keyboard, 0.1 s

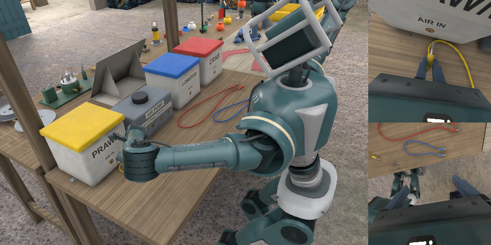R 303 392 1205, 0 100 0, 53 0 85, 110. L -281 760 790, -36 91 23, 53 0 85, 14. Base. Camera 816, -4 58 81, 100 7 0

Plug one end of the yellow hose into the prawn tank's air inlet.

L> a4 s1 x14
